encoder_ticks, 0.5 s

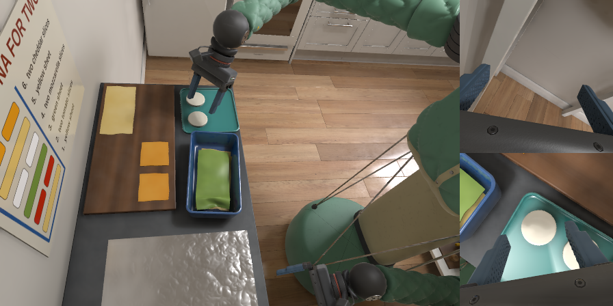R joints 65 58 -68 114 -105 71 8, 761 -253 955, 30 30 -90, 70 -71 0, 69. L joints -24 8 -5 132 -6 -44 -145, 560 241 736, 90 0 -44, 17 -93 33, 110. Torso joints 670. Camera 847 303 1559, -19 -52 -83, -98 13 15
2790,2713,1280,3345,855,2852,2142,69,1777,2144,1997,3551,1981,1543,397,110,670

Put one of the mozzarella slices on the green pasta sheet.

2769,2691,1253,3318,817,2821,2141,69,1776,2144,1996,3551,1980,1543,397,110,671
